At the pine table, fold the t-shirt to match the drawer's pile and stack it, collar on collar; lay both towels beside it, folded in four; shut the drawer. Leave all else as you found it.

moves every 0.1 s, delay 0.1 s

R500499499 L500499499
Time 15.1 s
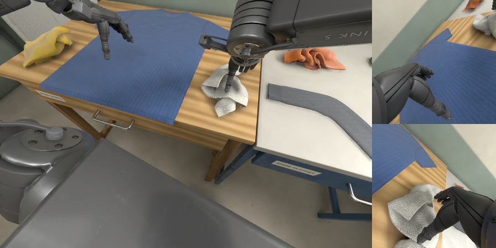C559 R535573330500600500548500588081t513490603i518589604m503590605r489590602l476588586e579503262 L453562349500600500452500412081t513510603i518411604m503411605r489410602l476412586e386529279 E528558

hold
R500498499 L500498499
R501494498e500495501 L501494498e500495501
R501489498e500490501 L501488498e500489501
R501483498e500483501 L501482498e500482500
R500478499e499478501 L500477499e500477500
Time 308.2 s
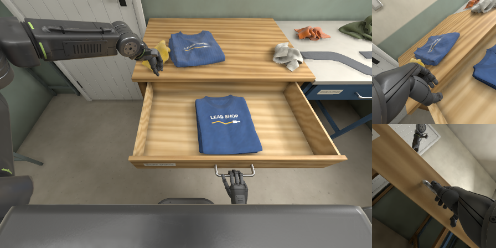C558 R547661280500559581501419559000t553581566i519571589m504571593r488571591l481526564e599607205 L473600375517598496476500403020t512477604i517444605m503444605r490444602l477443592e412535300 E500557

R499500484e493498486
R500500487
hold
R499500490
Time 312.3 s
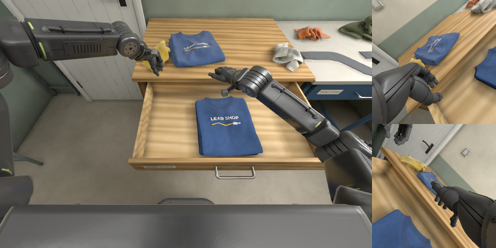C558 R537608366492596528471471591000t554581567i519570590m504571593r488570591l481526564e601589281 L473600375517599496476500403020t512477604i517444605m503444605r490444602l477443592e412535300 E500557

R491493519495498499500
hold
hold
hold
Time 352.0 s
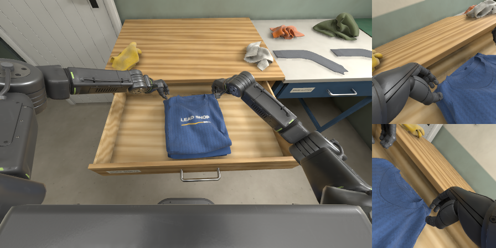C558 R538629370496599513467487594018t513524604i517554605m503555605r490555603l477556591e591597283 L477630371536593497488501401018t513476605i518446605m503445605r489445602l477443592e412554302 E500557

R523483468502483501500 L483477481510514510500
R522484467502483501500 L483478480510514511500
R522484468502483501500 L483478480509514511500
R520485472501485501500 L485480483508513509500
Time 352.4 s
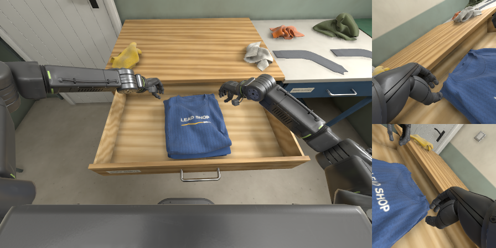C558 R546624359492599514450484585018t513524604i517554605m503555605r490555603l477556591e604592274 L470623365525597503472511405018t513476605i518446605m503445605r489445602l477443592e404549297 E500557

R514490481 L490486489505509506500
hold
L498498497
hold
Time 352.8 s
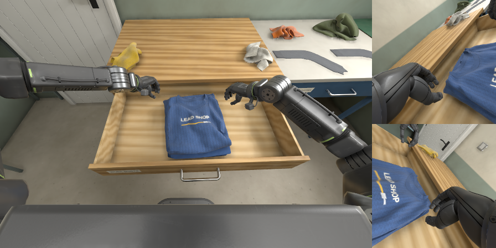C558 R550621354490598514442483579018t513524604i517554605m503555605r490555603l477556591e611588269 L467619362518598507462514409018t513476605i518446605m503445605r489445602l477443592e400544294 E500557

hold
hold
R498505483501503500500t500496500i500504500m500504500r500505500l500504500
R495511467501506500500t500490500i500510500m500509500r500509500l500509500
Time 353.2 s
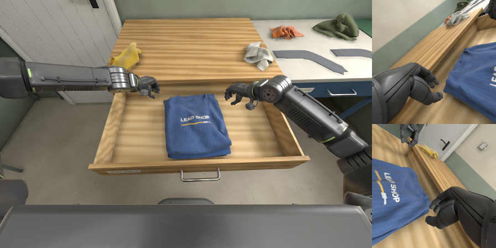C558 R550622353490599514442483579018t513524604i517554605m503555605r490555603l477557591e611588269 L467619362518598507462514409018t513476605i518446605m503445605r489445602l477443592e400544293 E500557

R493516453501509501500r500509500
R492517449501510501500l500506500
R492517448501510501500 L500499499
R492517448501510501500
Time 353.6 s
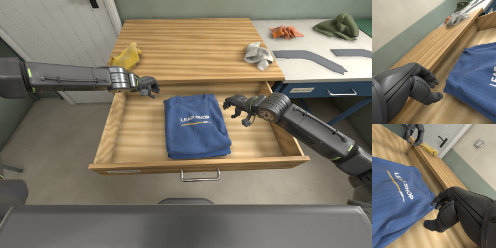C558 R548627339491598516450481585036t513515604i517564605m503564605r490564603l477566591e615589260 L467619362518598507462514409018t513476605i518446605m503445605r489445602l477443592e400544294 E500557

R491517449501510501500
R491517449501510501500
R492517449501510501500
R492517451501510500500
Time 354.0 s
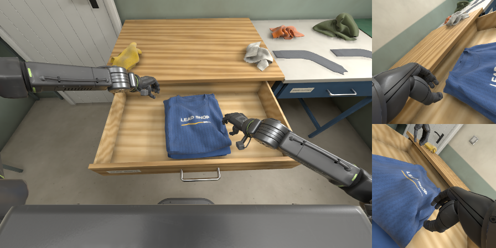C558 R545633323492598519460480590037t513514604i517564605m503564605r490564603l477566591e617592248 L467619362518598507462514409018t513476605i518446605m503445605r489445602l477443592e400544294 E500557

R495519465500507500500
R497521482
R499524494
R499525500
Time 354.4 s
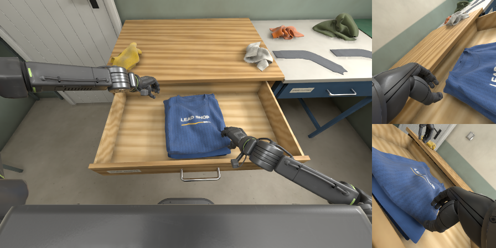C558 R543639313493598520467479592037t513514604i517564605m503564605r490564603l477566591e616596239 L467619362518598507462514409018t513476605i518446605m503445605r489445602l477443592e400544294 E500557

R499525501
R500523501
R500516500
hold
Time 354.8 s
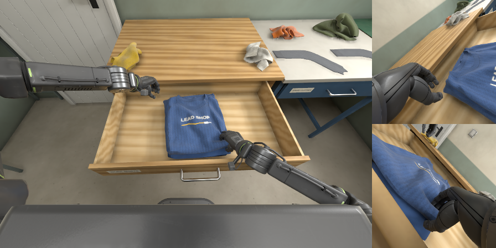C558 R543647313493598519467479592037t513514604i517564605m503564605r490564603l477566591e613599237 L467619362518598507462514409018t513476605i518446605m503445605r489445602l477443592e400544294 E500557

R500504499
hold
Ri500499500
Rm500500501r499500499
Rt500503500i500497500m500498500r499496499l500496500
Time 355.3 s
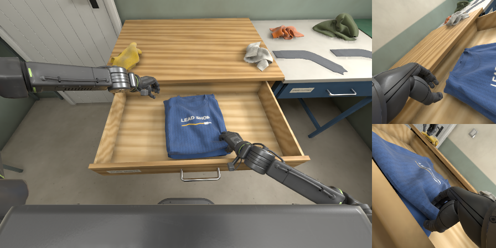C558 R543648313493598519467479592037t513515604i517564605m503564605r490564602l477566591e613600237 L467619362518598507462514409018t513476605i518446605m503445605r489445602l477443592e400544294 E500557

R500501500t500505500i500495500m500495500r500495500l500494500
Rm500495500l500494500
Rt500504500i500495500m500495500r500495500l500494500
Rt500504500i500495500m500495500r500495500l500495500
Rt500504500i500494500m500495500r500495500l500495500
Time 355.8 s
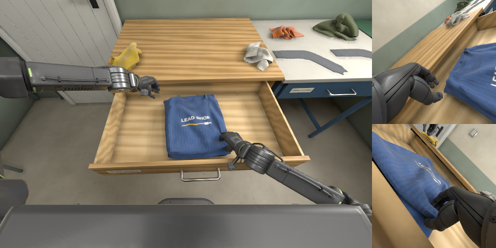C558 R543648313493598520467479592029t513519604i517561605m503561605r489560602l476559591e613600237 L467619362518598507462514409018t513476605i518446605m503445605r489445602l477443592e400544294 E500557

Rt500504500i500494500m500495500r500495500l500495500
Rt500504500i500493500m500494500r500495500l501495500
Rt500504500i500492499r500494500l501495500
Rt500505500i500491499m500494500r500494500l500495500
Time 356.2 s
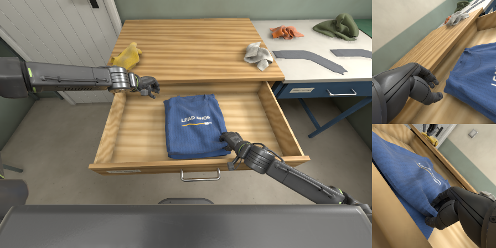C558 R543648314493598520467479592023t513523605i518558606m503558606r489554602l477553591e613600237 L467619362518598507462514409018t513476605i518446605m503445605r489445602l477443592e400544294 E500557

Rt500505500i500497499m500500499r500494500l500496500
Rt500506499r500493499l500496500
Rt499506499r500493499l500495500
Rt499507499r501493499l500495500
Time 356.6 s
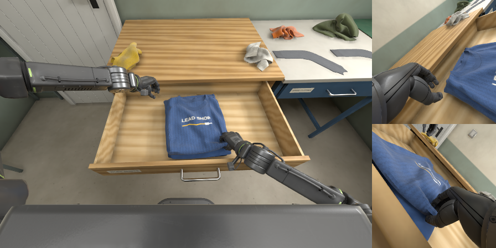C558 R543648314493598520467479592018t513526605i518556606m503556605r489549603l477548592e613600237 L467619362518598507462514409018t513476605i518446605m503445605r489445602l477443592e400544294 E500557

Rm500501501r501493499l500495500
Rr501498499l500495500
Rt500504499i500496499m500500501r500504499l500504501
Rt500509497i500493498m500499500l501510500
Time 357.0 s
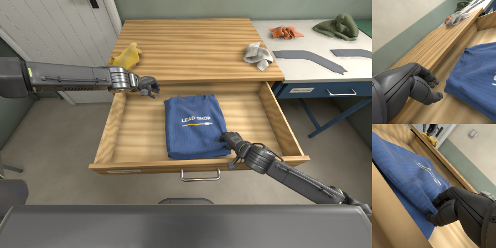C558 R543648314493598520467479592015t513528605i518556606m503556605r489546604l476542592e613600237 L467619362518598507462514409018t513476605i518446605m503445605r489445602l477443592e400544294 E500557

Rt501513496i500491498m500497500
Rm500497499
Rr501499499l500502500
Rr501498499
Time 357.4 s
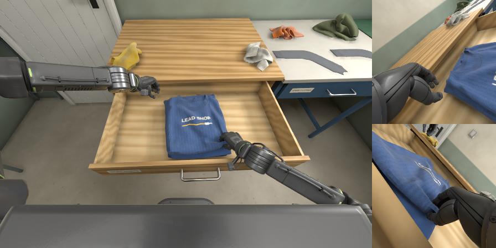C558 R543648314493598520467479592010t514533604i518555606m503555605r489550603l477551592e613600237 L467619362518598507462514409018t513476605i518446605m503445605r489445602l477443592e400544294 E500557

R500503500
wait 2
R500503500
hold
R500503501l500499500
hold
R500503501
